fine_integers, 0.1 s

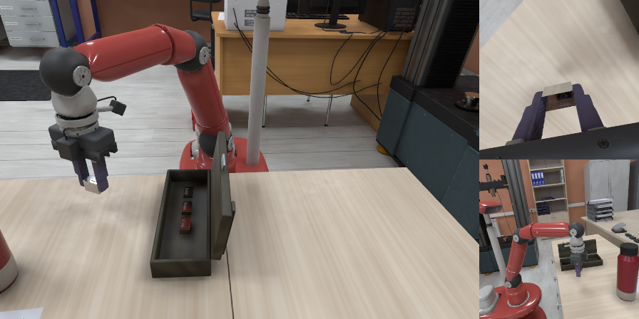R 495 -267 71, 0 0 -100, 47 88 0, 34. Camera 1061 -51 480, -83 11 -54, 11 99 4
49499,-26656,7083,7595,30472,26,3447

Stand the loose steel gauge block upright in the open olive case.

51269,-24530,8900,3554,31216,31,2579
